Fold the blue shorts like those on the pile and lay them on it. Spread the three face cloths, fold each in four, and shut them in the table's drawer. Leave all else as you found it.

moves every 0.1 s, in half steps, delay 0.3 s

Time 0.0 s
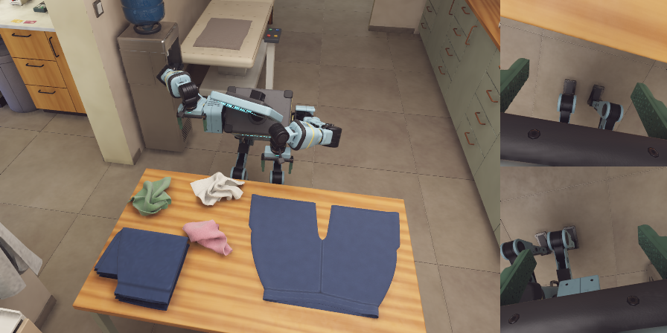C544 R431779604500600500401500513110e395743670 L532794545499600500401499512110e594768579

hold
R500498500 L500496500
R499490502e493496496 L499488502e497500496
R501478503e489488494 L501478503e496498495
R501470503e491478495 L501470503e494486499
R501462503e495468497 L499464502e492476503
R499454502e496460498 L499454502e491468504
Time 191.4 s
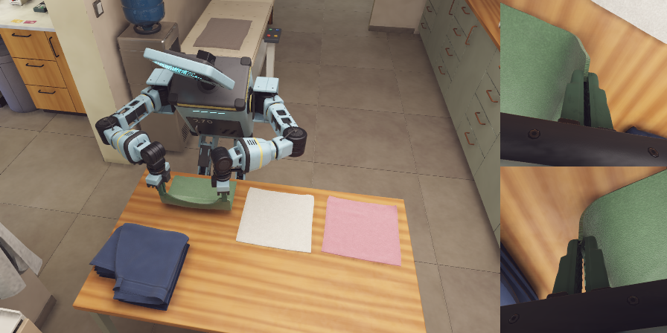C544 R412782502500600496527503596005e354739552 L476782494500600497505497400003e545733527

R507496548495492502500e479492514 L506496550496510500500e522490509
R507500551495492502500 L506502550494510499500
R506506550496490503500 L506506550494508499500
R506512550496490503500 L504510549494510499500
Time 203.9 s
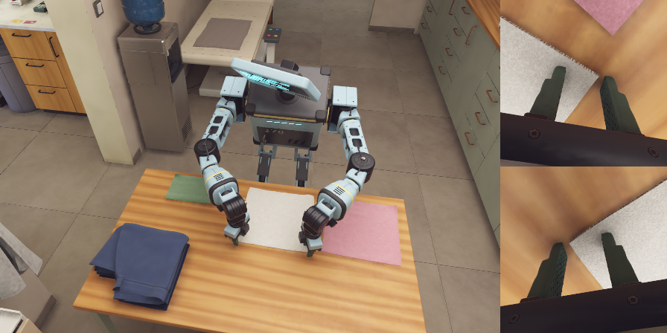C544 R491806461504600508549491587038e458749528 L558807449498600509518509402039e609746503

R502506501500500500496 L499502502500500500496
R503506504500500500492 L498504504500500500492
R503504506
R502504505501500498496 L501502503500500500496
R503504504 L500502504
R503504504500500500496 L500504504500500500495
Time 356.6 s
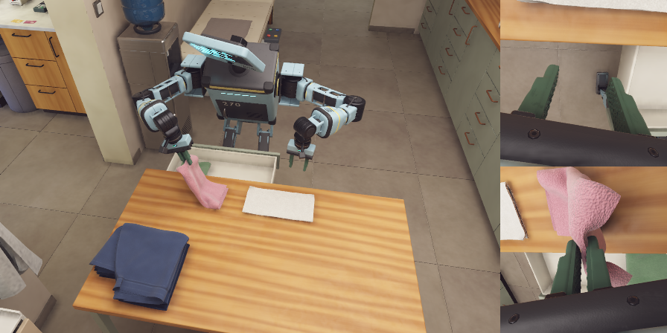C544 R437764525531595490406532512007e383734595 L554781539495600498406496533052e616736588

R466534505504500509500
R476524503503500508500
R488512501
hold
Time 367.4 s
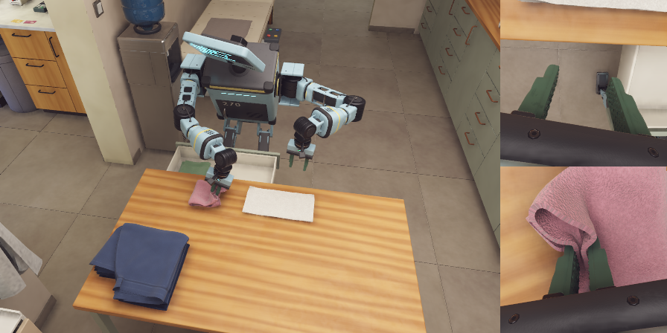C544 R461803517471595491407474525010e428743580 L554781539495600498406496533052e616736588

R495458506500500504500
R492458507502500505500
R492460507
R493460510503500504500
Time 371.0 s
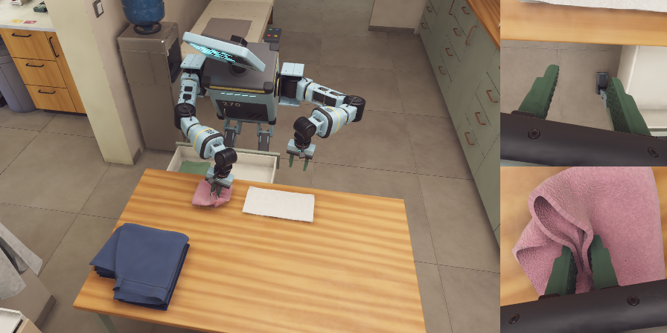C544 R462803516473596491406475525022e429742580 L554781539495600498406496533052e616736588

R515502497500500496500
R513502497500500496511
R513500497498500495500
R510500498498500495512
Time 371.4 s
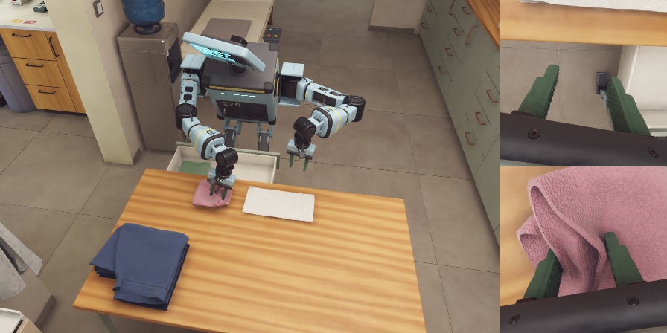C544 R466803515476597490405479525049e430742580 L554781539495600498406496533052e616736588

R507502499498500495500
R504500500498500495500
R502492501501500494500
R501482503501500494500
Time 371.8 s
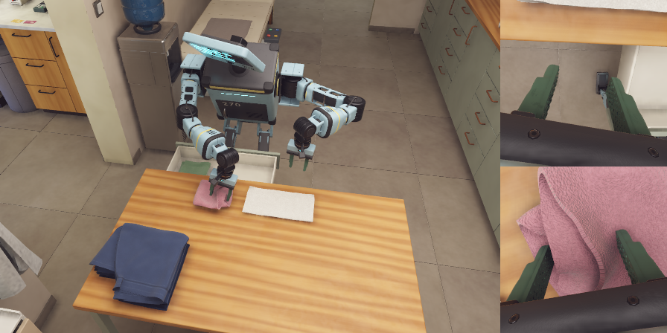C544 R468803515480597489405483525072e431743580 L554781539495600498406496533052e616736588

R497466505501502494500
R496452507502502492500
R496456507
R497468505502500496500
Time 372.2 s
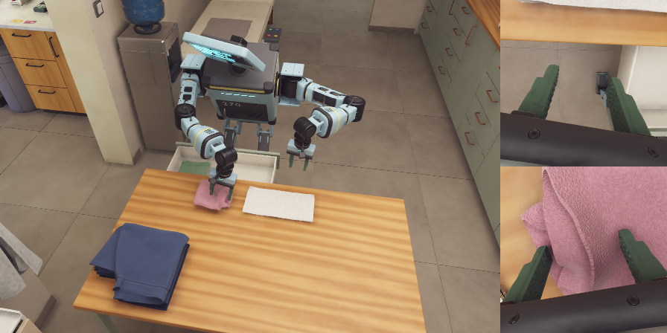C544 R469802515484598489404487525072e429742580 L554781539495600498406496533052e616736588

R499484502
R500496500
hold
hold
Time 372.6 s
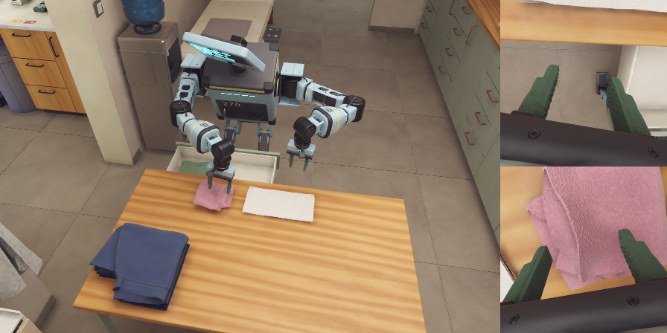C544 R468793516488599490404491526072e425738581 L554781539495600498406496533052e616736588

R501488512496498498504
R501474525495496497510
R498462539491496495500
R498458551489494494506
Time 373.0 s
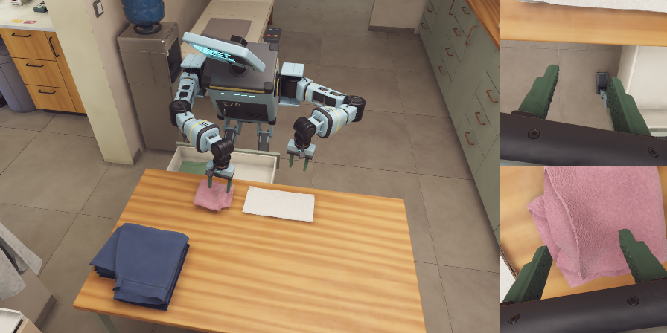C544 R468792516488599491404491526072e425737581 L554781539495600498406496533052e616736588

R497462557487492495500
R497472559487492495504
R497484559486492497500
R497494559486490502503
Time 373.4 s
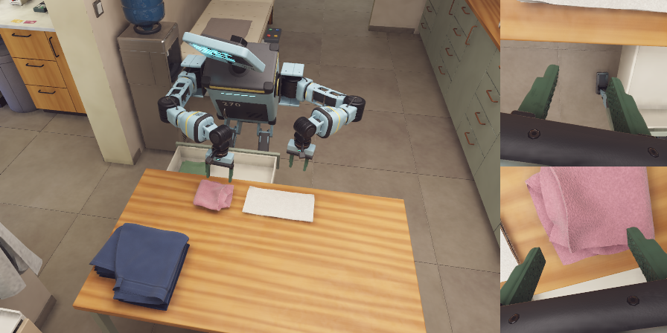C544 R468784526492598482403496522088e413733582 L554781539495600498406496533052e616736588

R495500563484488505500
R495502563481486506503
R494506564481486506500
R494512564483488507500
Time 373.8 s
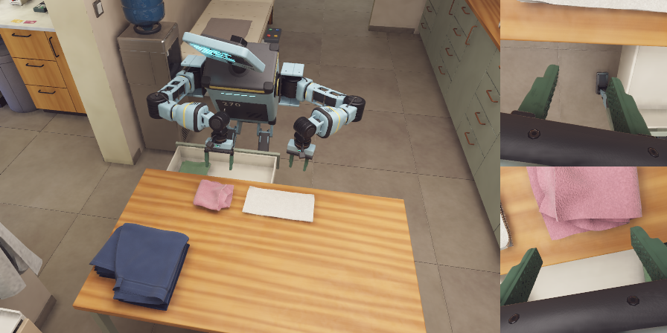C544 R467781539495595470401499515095e400731586 L554781539495600498406496533052e616736588

R495512554486490506500
R496510538491492504500
R497506519496496503500
hold
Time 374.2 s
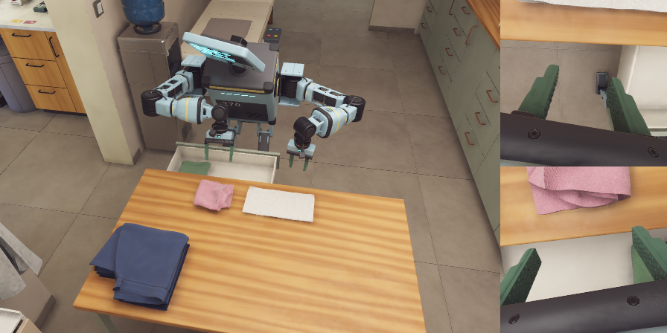C544 R466782554494590456400496506098e393730589 L554781539495600498406496533052e616736588

hold
R498502504 L487498495
R495502509500498500500 L471494492502498501503
R490502511499496502500 L453492487
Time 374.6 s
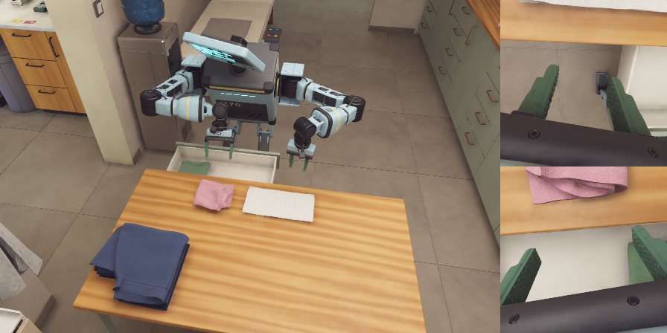C544 R465783557494588453400495503098e392730590 L554781539495600498406496533052e616736588

R486502513499496502500 L439492482500496500500
R485502515499496502500 L434494479500496500500
R487502516500494504500 L436494480502496501500
R488502514 L436496480501496503500
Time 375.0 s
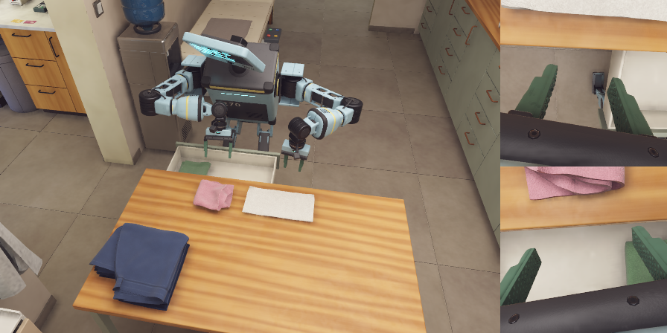C544 R464784559494588453400494501098e391730590 L546780537494600498405495532055e612735583

R490502515499496502500 L435496482501496503504
R490502515499494502500 L435498482502496501500
R489502512501494503500 L435500482
R490502511501496503500 L435500482500498500500e443492471
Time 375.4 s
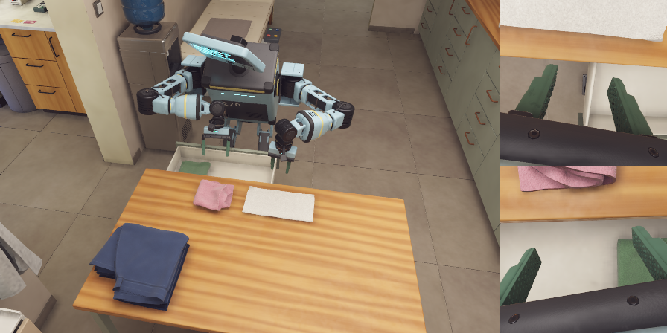C544 R461784562494588453400492498098e388730592 L532779532493600499404494529056e601735574

R492502512498496504500e495492504 L437500483e447488477
R494502512498496504500 L433500481501500503500
R494502511499496502500 L427502480501502503500
R494508512502496501500 L426512482502502501500
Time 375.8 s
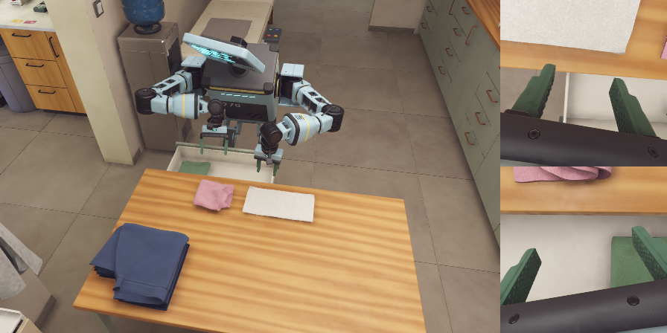C544 R459785565494588452401490494098e386730593 L518779528493600500404494527059e589734567

R493502510501496503500 L424508481499504502500
R493502510 L424512481501504503500
R495502509499496502500 L426514482502502501503
R495502509499496502500 L428516483500502500500
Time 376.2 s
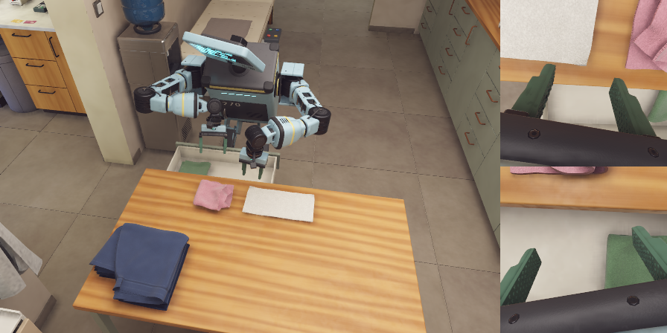C544 R458785568494587452401489491098e384729594 L501780524492600502404492528059e574733562

R494502511499496502500 L434518484499504502500
R494502511499496502500 L444522487501504503500
R493500510500496504500 L452524489
R493500510500496504500 L460530491499502502500
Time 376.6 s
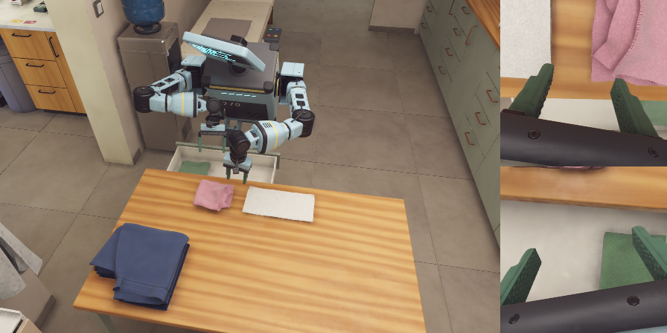C544 R456786570494587451402487488098e383729595 L485783520492600503405491530062e557734559

R492500512499496502500 L471534492499502502500
R493500510 L482536495
R494500508502498501500 L490534497
L496522500
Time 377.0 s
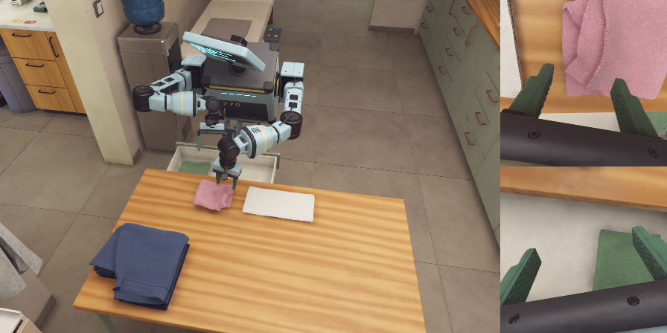C544 R455786572494587451402484485098e382728596 L475789518490599503406490532062e545737560

L500506500500500500500
R500500500
hold
hold
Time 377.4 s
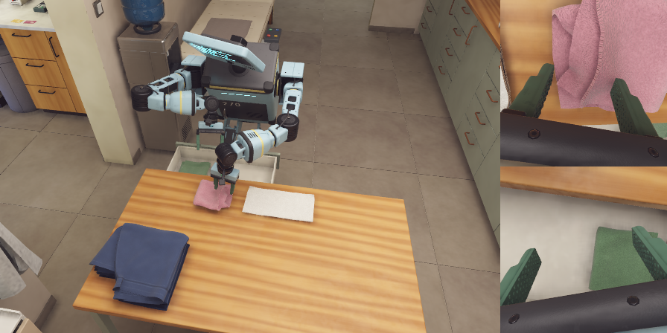C544 R454786574494587451403484484098e381728597 L473795517490599503406490532062e541741560

L501506498
L499512497
L496518498500498500500
L495524497500496500500
L495526497
L496524498500498500500
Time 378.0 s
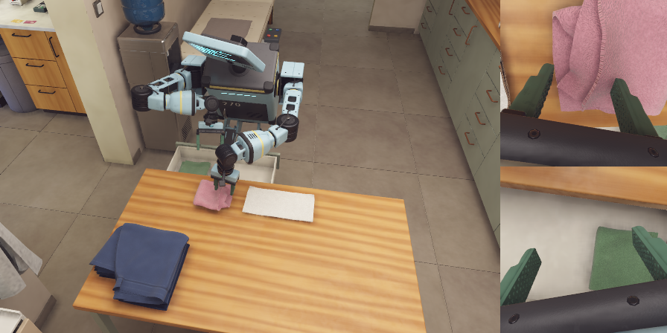C544 R454786574494587451403484484098e381728597 L473797517490599503406490532062e541742560

L497520496500498500500
L497516496500498500500
hold
L500504500
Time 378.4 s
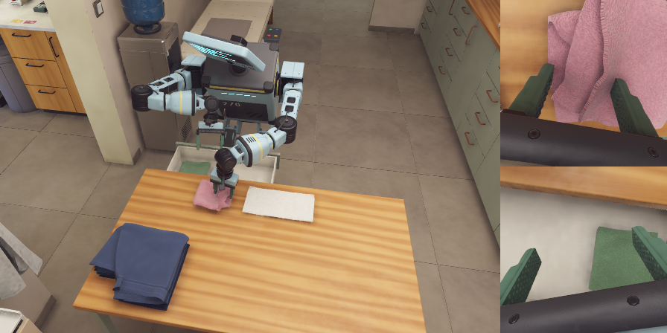C544 R454786574494587451403484484098e381728597 L472802517490599503405489530062e540744560

hold
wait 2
L497500501500500500493
L496500500500500500486
L496500500
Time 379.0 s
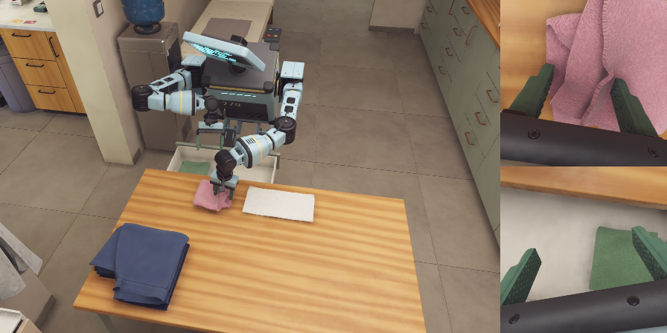C544 R454786574494587451403484484098e381728597 L472803516490599503405489529062e539745560

L497500501498500499493
L496500503
L497502501501500498493
L495502502
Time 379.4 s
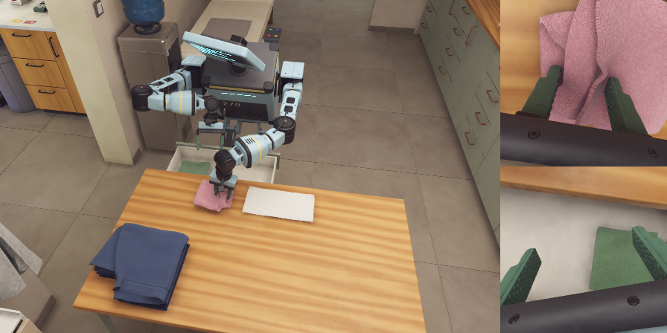C544 R454786574494587451403484484098e381728597 L471803516489599504405489530048e538745561

L495502502500500500493
L495502502
L495502502500500500493
L495502502
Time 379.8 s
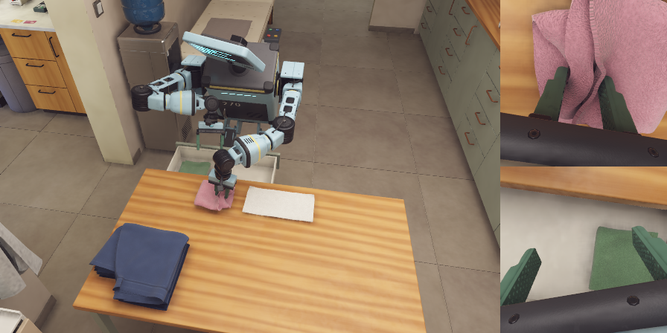C544 R454786574494587451403484484098e381728597 L470803517490599504405490530034e537745561

L495502502500500500492
L495502502
L495502502500500500492
L495504502500500500492
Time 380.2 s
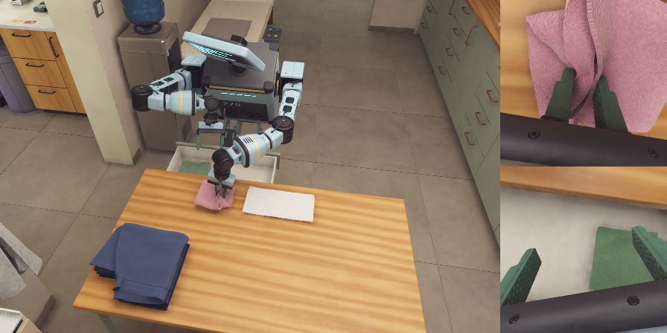C544 R454786574494587451403484484098e381728597 L469803517490599503405489530021e537745561

L495504502501500498493
L495504502501500498493
L497504501500500500494
L499504502500500500494
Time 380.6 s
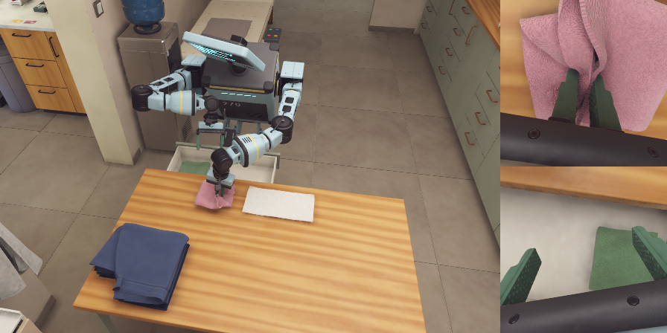C544 R454786574494587451403484484098e381728597 L468803517490599503405489529013e536745561

L499504502500500500494
hold
L497506501500500500495
L497506501500500500495
